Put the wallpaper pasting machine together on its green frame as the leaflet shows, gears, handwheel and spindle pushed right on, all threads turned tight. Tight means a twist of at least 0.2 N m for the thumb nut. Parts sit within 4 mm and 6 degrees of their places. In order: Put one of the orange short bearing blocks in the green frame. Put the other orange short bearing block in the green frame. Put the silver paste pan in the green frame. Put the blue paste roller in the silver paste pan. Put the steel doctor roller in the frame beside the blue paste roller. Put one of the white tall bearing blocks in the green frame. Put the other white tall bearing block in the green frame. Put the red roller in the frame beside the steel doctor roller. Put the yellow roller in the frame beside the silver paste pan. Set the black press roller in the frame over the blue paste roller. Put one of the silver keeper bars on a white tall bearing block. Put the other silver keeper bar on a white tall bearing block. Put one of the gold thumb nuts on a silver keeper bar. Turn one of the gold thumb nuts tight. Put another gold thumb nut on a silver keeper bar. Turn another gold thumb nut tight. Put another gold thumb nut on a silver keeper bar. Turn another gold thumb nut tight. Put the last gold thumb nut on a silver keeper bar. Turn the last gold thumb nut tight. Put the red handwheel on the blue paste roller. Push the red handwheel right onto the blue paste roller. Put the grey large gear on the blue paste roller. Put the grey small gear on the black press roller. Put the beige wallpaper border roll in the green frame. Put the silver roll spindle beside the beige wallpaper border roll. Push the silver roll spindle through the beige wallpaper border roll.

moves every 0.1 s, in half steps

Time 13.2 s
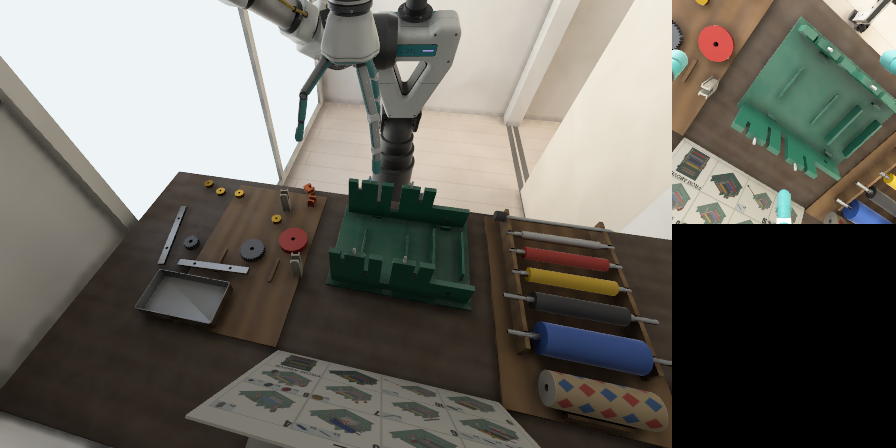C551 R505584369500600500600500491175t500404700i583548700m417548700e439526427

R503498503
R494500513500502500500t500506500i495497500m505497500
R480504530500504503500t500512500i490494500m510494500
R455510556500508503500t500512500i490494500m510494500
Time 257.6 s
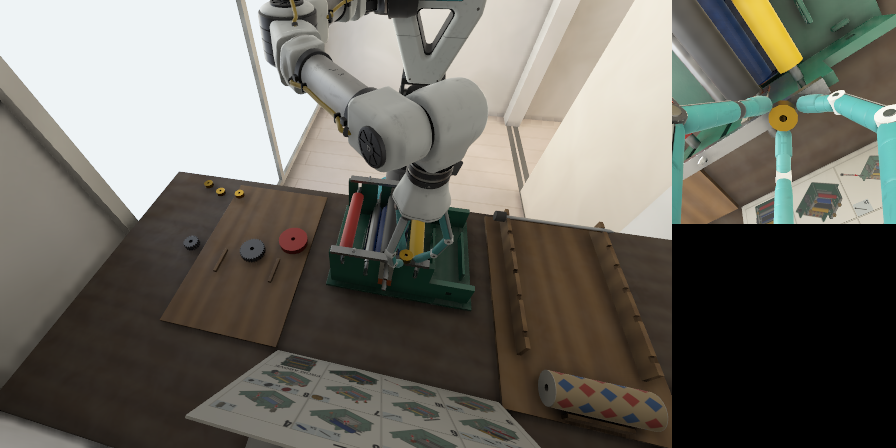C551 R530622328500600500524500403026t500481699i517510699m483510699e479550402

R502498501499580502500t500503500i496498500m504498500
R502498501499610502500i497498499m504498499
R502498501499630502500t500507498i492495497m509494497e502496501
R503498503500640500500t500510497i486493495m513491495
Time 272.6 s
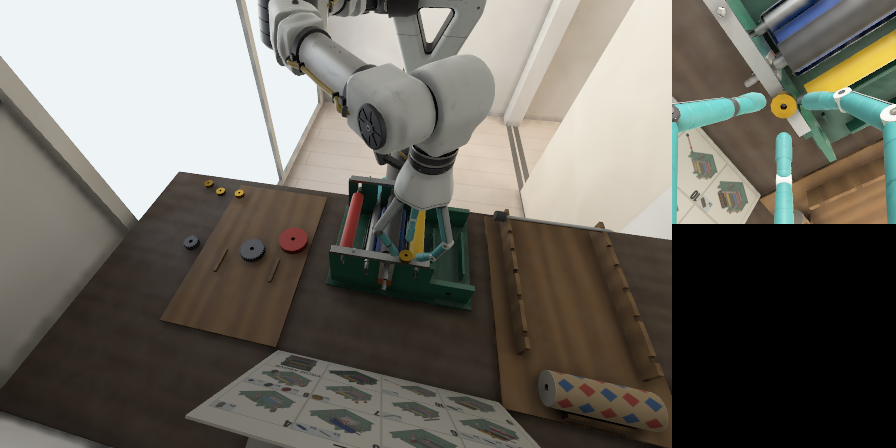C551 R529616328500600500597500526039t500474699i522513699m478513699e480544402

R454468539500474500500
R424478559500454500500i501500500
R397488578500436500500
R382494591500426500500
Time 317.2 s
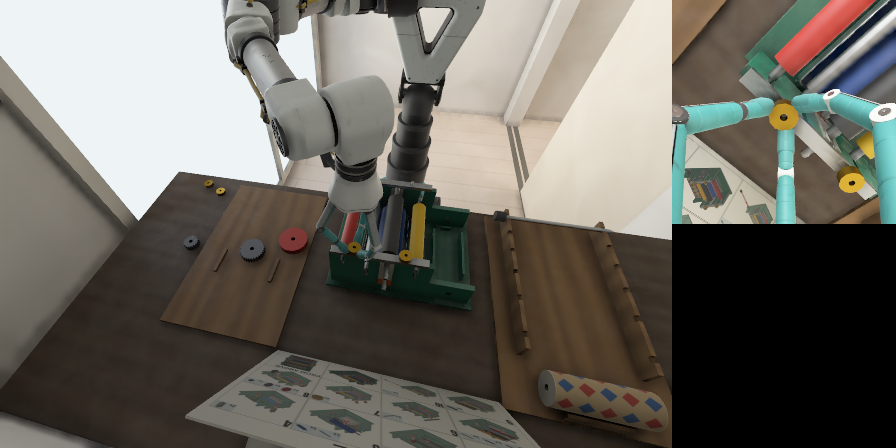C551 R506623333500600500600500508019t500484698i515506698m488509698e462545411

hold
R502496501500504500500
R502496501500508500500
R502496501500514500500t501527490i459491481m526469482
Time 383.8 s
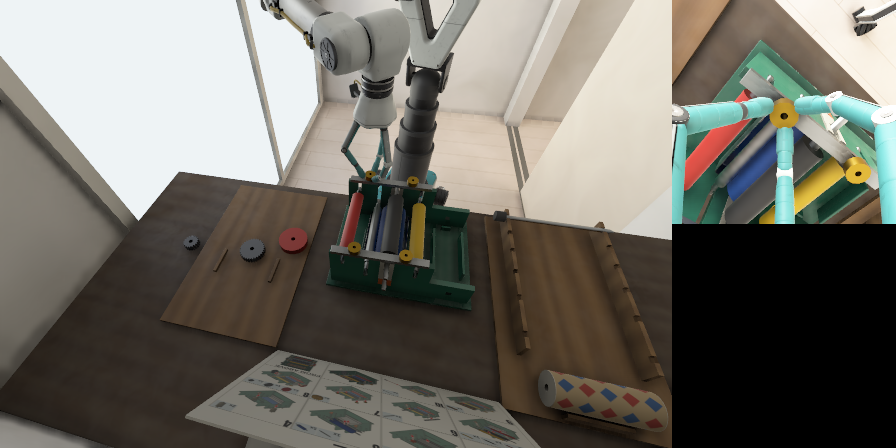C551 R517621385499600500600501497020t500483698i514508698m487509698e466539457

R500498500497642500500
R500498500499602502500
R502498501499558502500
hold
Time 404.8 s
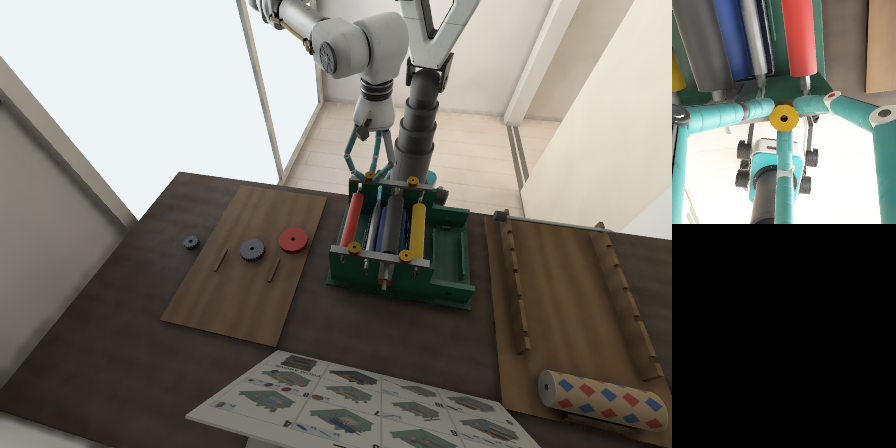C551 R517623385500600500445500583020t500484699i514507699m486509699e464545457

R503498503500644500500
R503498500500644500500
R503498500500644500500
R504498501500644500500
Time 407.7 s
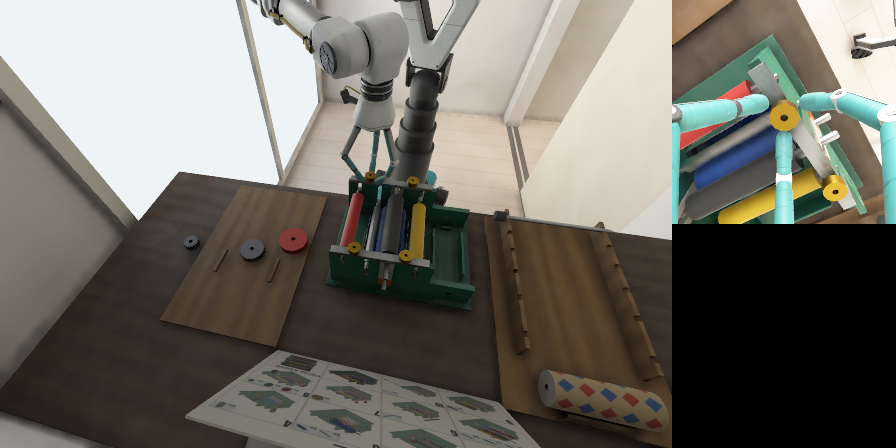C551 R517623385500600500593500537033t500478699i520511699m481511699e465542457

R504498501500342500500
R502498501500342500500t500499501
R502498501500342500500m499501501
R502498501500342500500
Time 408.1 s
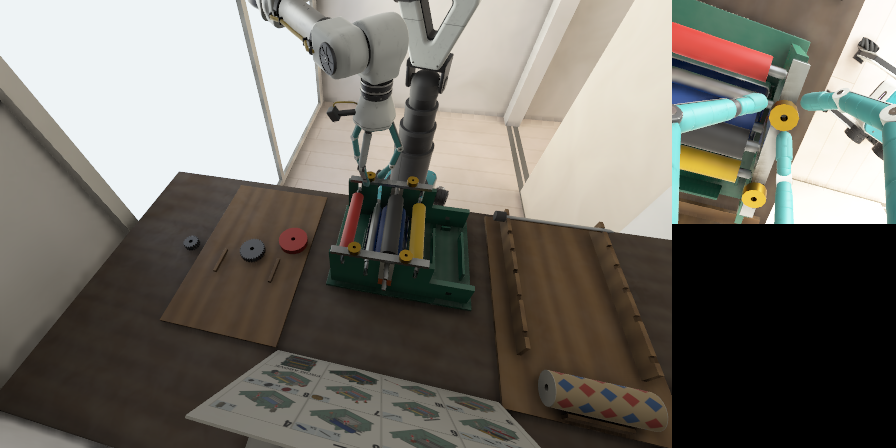C551 R517623385500600500530500595035t500476700i521512699m480512700e465543457

R503498500500342500500
R504498501499342502500e500504500
R503498503499342502500
R503498503500342500500
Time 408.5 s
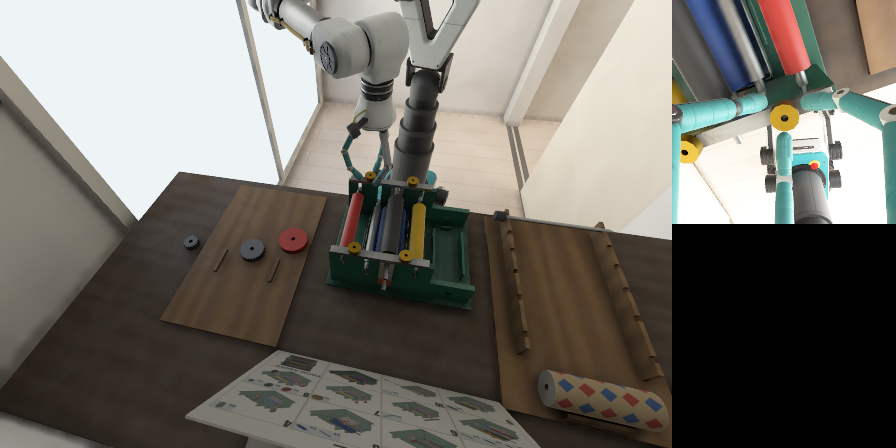C551 R517623385500600500446500584035t500476700i521512699m479512700e465544457

R503498503502344501500
R503498500502344501500
R503498500500342500500
R503498500500342500500
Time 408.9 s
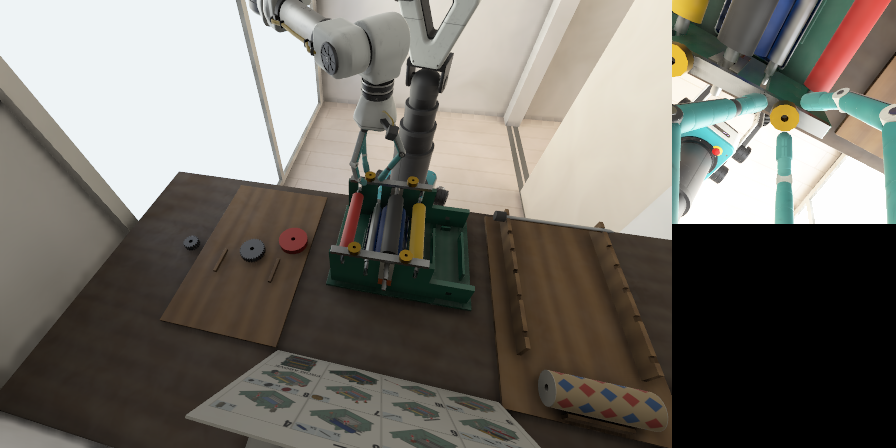C551 R517623385500600500401500512035t500476700i521512699m479512700e465546457

R502498501500342500500
R502498501500342500500
R504498501500342500500
R503498503502342501500
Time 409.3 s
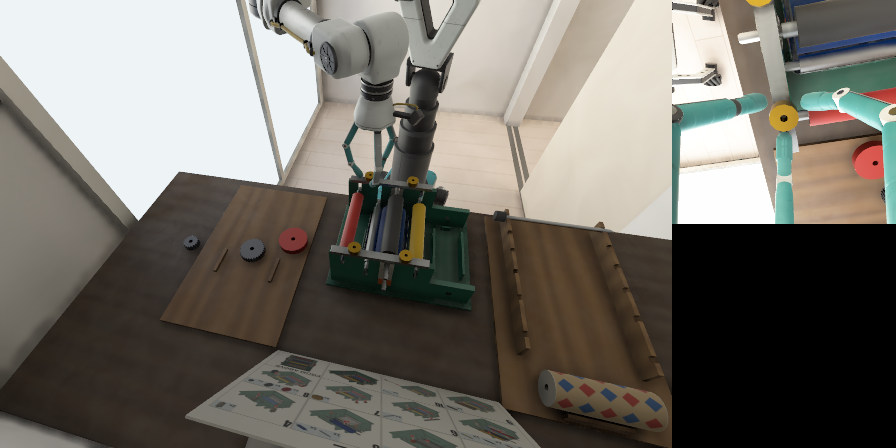C551 R517623385500600500420500439035t500476700i521512699m479512700e464548457

R502498501502342501500e501502498
R503498500502350501500
R503498500500392500500
R503498500500440500500
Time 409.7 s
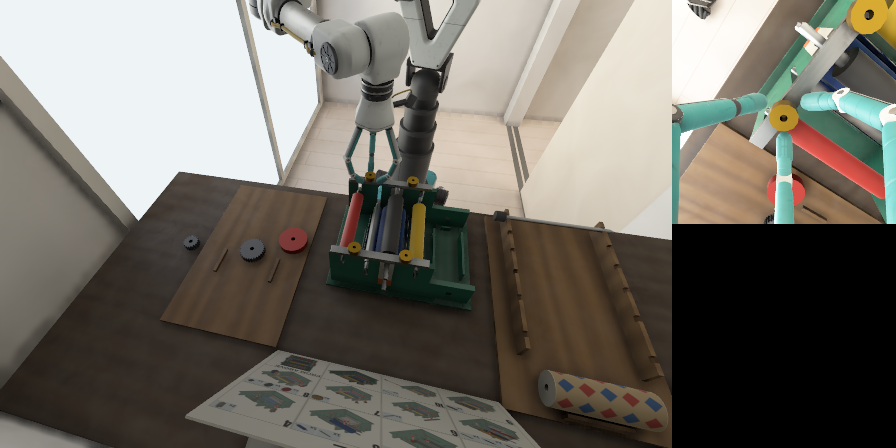C551 R517623385500600500494500400035t500476700i521512699m479512700e464548457

hold
hold
R504498501500498500500
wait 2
Rt500506500i496498501m506496500
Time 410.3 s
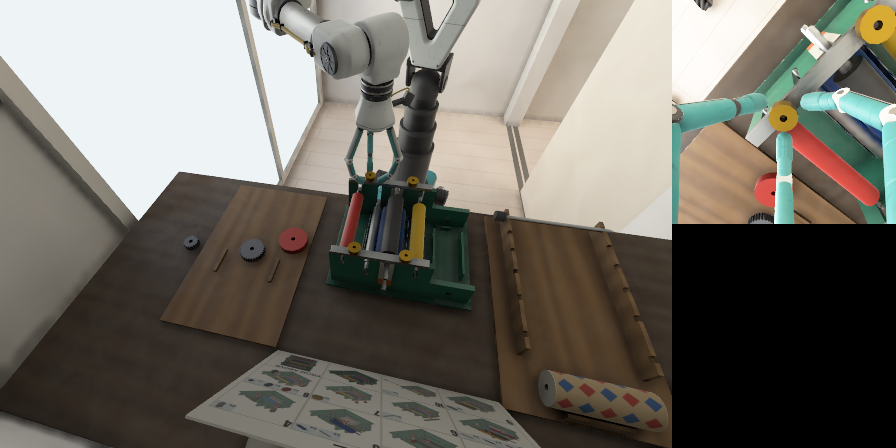C551 R517623385500600500500500400035t500476700i521512699m479512700e464548457

R502498501500504500500t500511500i491495501m510494500
R502498501500510500500t500504499i495497499m506496498
R502498501500520500500t500513495i484491493m516490493
R503498500500538500500t500522491i474485487m528484487
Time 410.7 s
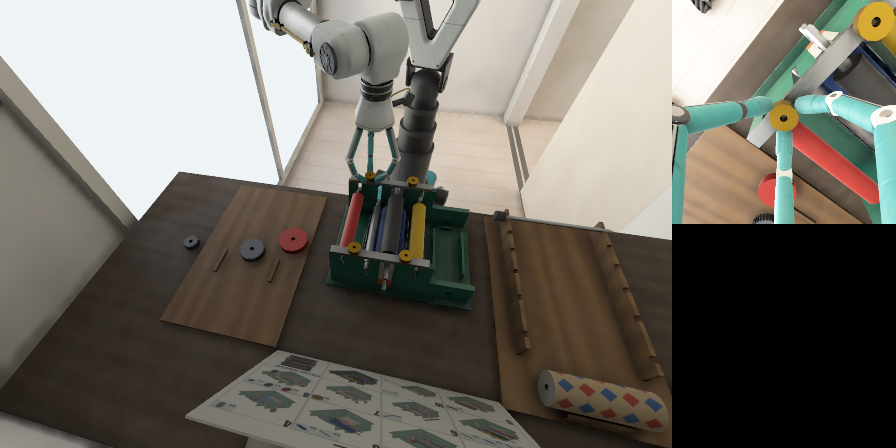C551 R517623385500600500495500400022t500483699i515508699m485509699e464548457

R504496501500560500500t500526489i469483485m532481484
R504496501499592502500t500520493i476487490m525484489
R504496501499618502500i475488489
R503496500499636502500m523482488
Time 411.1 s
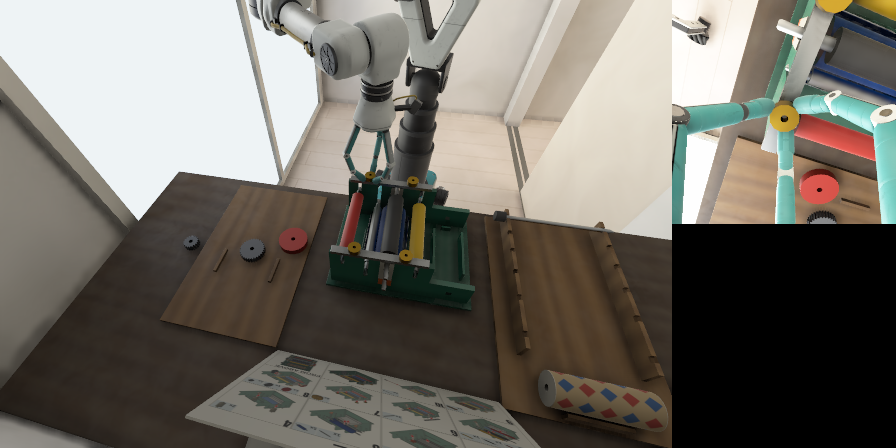C551 R517623385500600500453500411020t500484698i515507698m487510699e464548457

R503496500500642500500
R503496500500646500500e500494500
R503496500500646500500
R502496501499646502500t500521492i473487488m526482487
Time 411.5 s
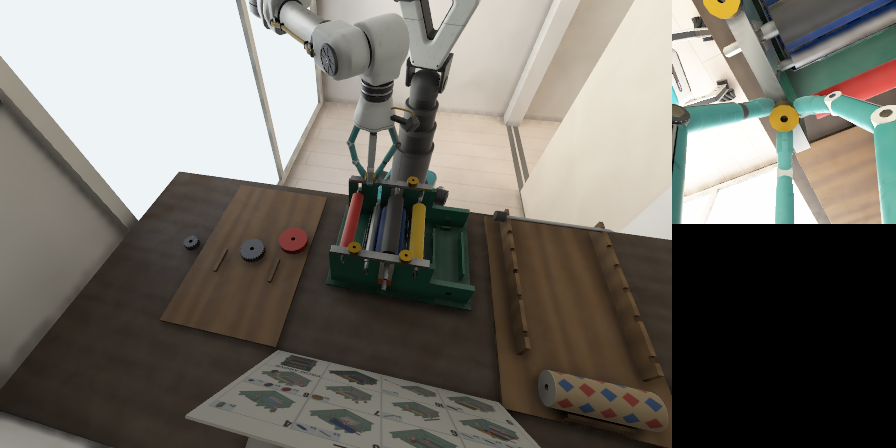C551 R517623385500600500404500472020t500484698i514508698m486509699e465547457

R502496501497646500500t500524491i470485486m529479485
R502496501497648500500t500521492i474486488m526481487
R502496501498648499500t500524491i470484486m529479485
R503496500500648500500t500521492i474487488m526481487e502490501
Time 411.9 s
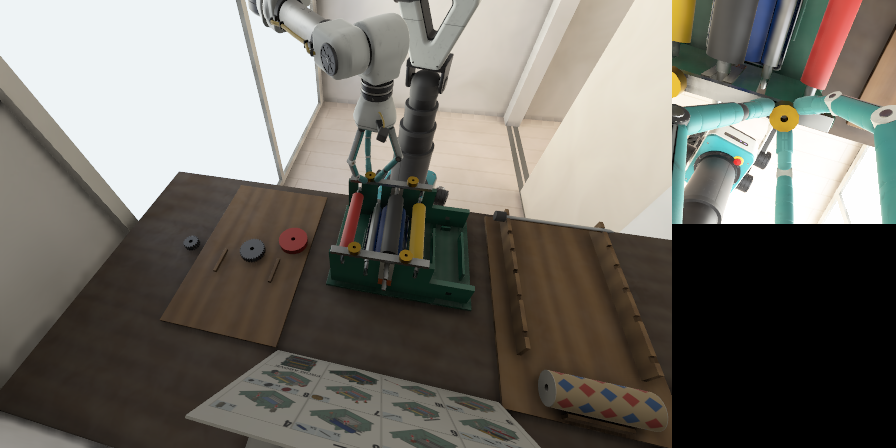C551 R517623385500600500414500551019t500484698i514508698m486509699e464546457

R503496500500646500500t500519493i475488489m524482488
R504496501500646500500t500521492i474487488m526481487
R503496503500642500500t500519493i476487489m524482488
R503496503500620500500
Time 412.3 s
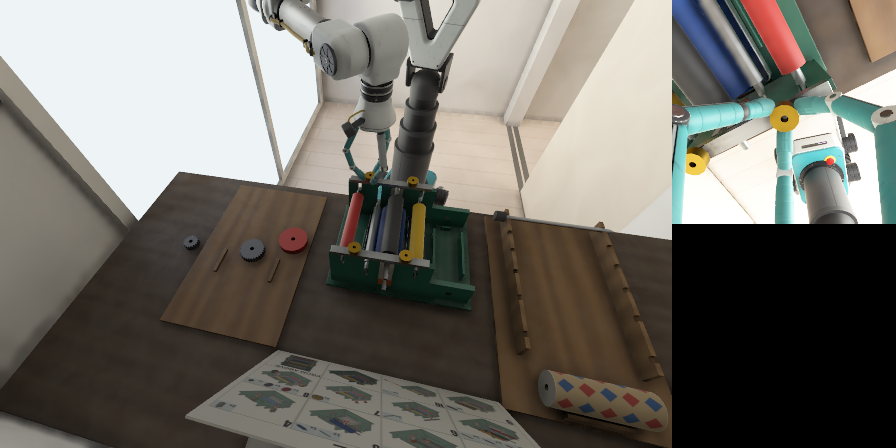C551 R517623385500600500468500595020t500484698i514508698m486509699e465545457

R503496503499592502500
R504496501499572502500
R503496500500562500500
R503496500500558500500
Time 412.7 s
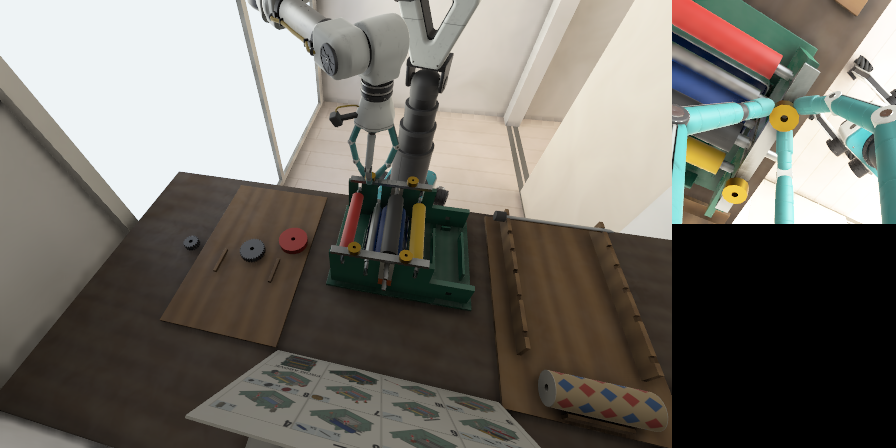C551 R517623385500600500525500597020t500484698i514508698m486509699e465544457

R502496501500556500500
R503496503500556500500
R503496503500558500500m523481488
R503496500500558500500i475488490
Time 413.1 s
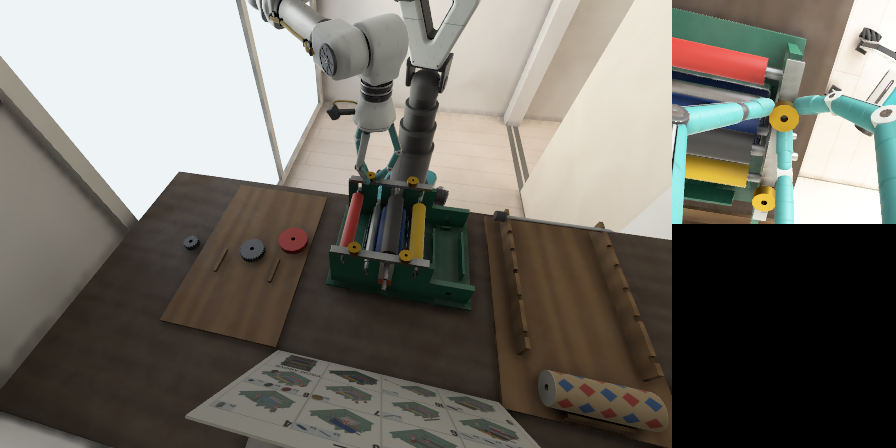C551 R517623385500600500554500584020t500484698i514508698m486508699e465544457

R503496500499558502500
R504496501499556502500e502488501
R503496503499556502500
R502496501500556500500t500521492i473488488m525480487
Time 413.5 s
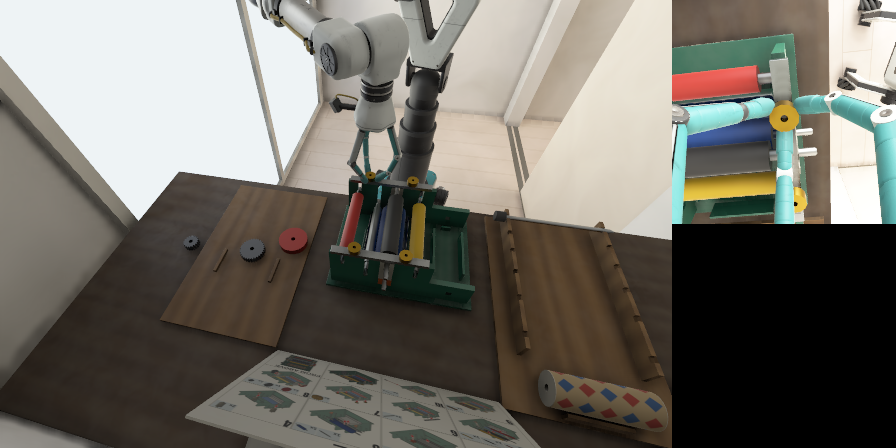C551 R517623385500600500578501563020t500484698i514507699m487509699e465542457

R502496501500558500500t500524491i469486486m528478485
R502496501500558500500t500527489i465484483m531476482
R503496503500558500500t500528489i463484482m533474481
R503496503500556500500m532473481
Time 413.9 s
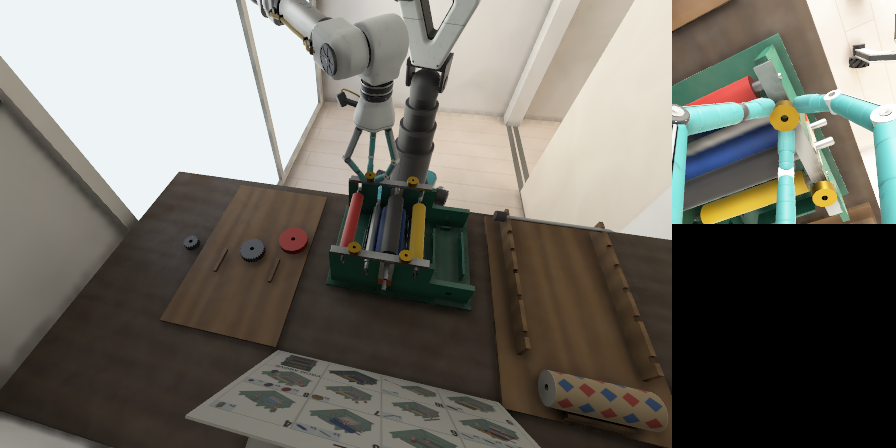C551 R517623385500600500594500535019t500485698i515506698m488510698e465541457

R503496503500554500500m531472481
R503496503500546500500
R503496503500534500500i461487482m529471481
R503496503500526500500
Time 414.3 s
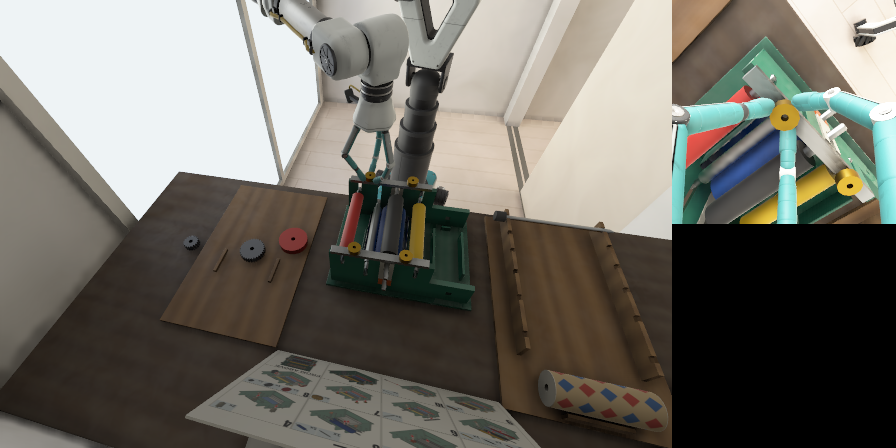C551 R517623385500600500600500509019t500484698i516505698m489511698e465541457

R503496503500522500500i459489482m528469482
R503496503500520500500
R503498503500500500500i459490482m527468482
hold
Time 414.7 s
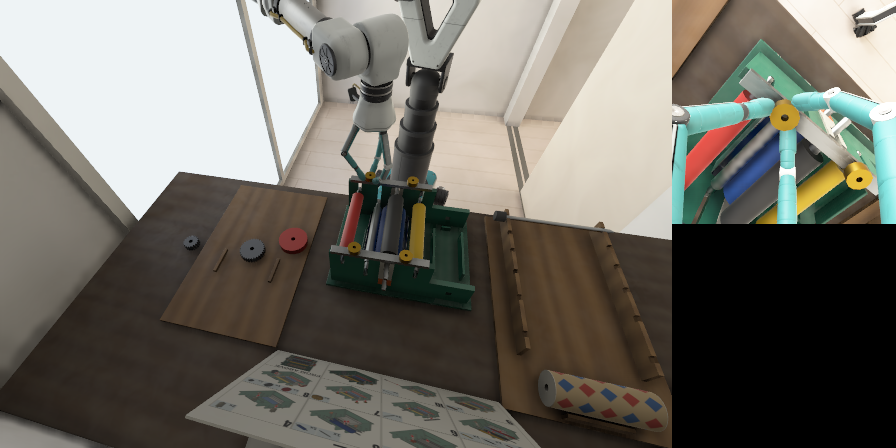C551 R517623385500600500600500500019t500484698i516505698m489510698e465541457

Ri458491482m526467481
hold
hold
Rt501525490i465487484m528474483
Rt500511496i483496494m512487494
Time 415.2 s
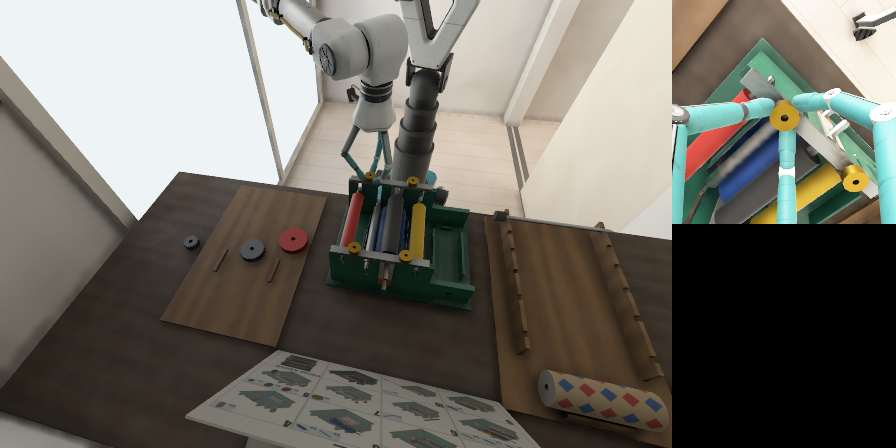C551 R517623385500600500600500504019t500484698i516505698m489510698e465541457

Rt500499500i500501500m499500500
R502496501t500499500i500501500
Rt500499500i501501500m498500500
Rt500499500i501502500m498500500
Rt500497500i503503500m497500500
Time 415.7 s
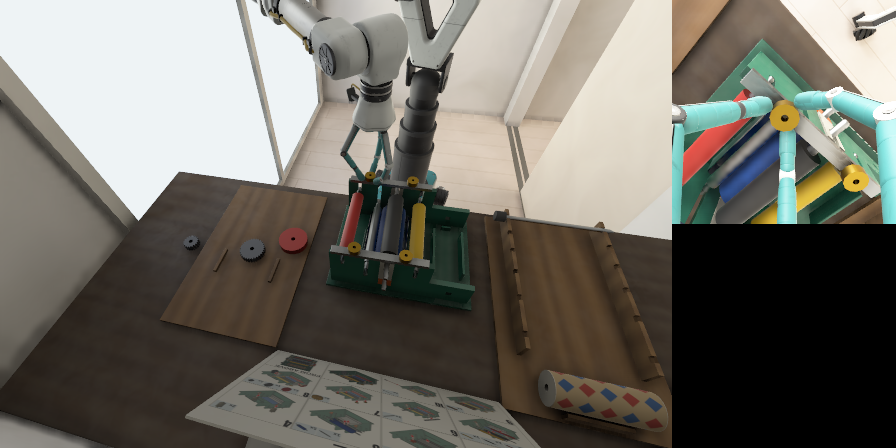C551 R517623385500600500600500503026t500481698i518507699m486512699e465541457

Rt500497500m497501500
Ri502502500m496501500
Rt500498500i501502500m496500500
Rt500498501i500502501
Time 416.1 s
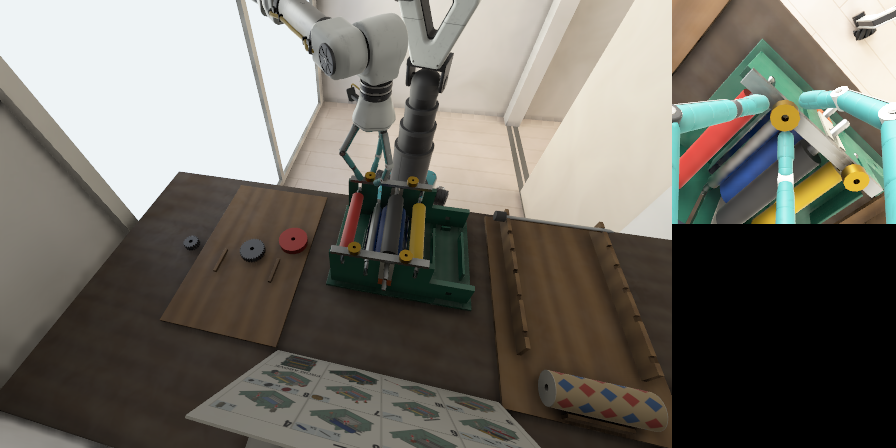C551 R517623385500600500600500503032t500478698i521510699m482513699e465541457

R504488501t500498501i500502501m498500501
R504476501
R504464501t500499500i500501500m499500500
R504460501
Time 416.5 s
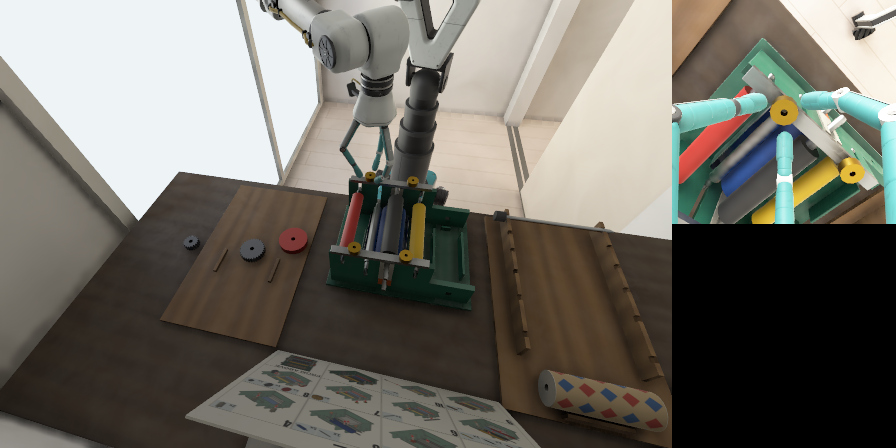C551 R517620385500600500600500503035t500476699i521512700m480512699e465540457

R502468501
hold
hold
hold
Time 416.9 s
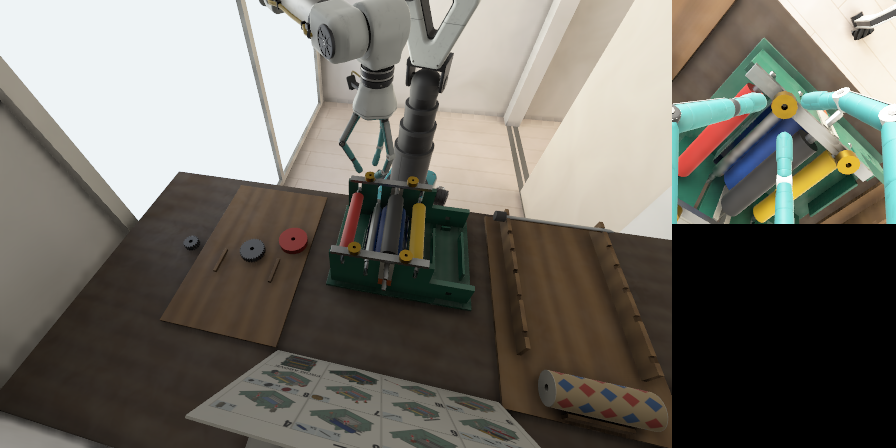C551 R517617385500600500600500503036t500476699i521512700m479512699e465538458

R496482499498498499500t500498500i501501500m498500500
R482466493494496495500t500493500i506504500m493503500
R447462482481488482500t500488500i511506500m489506500
R411472469469478469500t500485500i514508500m486508500
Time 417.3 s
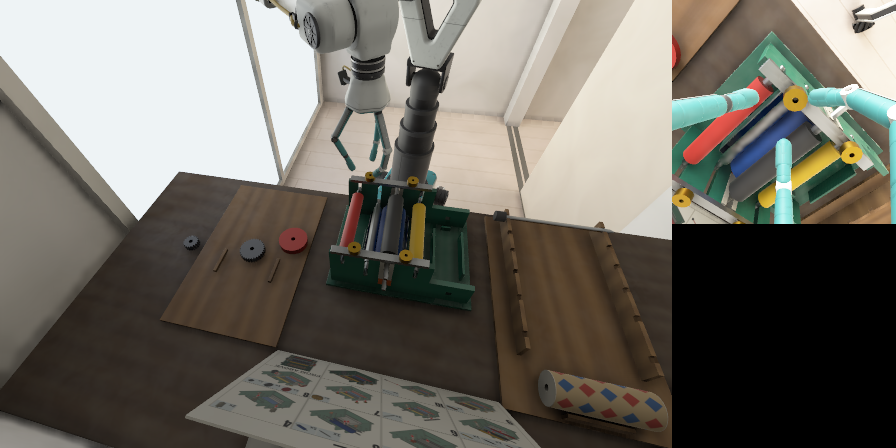C551 R513612383505600495600495507056t500465699i529517700m470517699e462537460

R373486458456468456500t500484500i515509499m486509500
R351496450447462448500t500483500i515509499m485509500
R341502447441462445500t500488500i511506500
R339510446440462444500m494503500
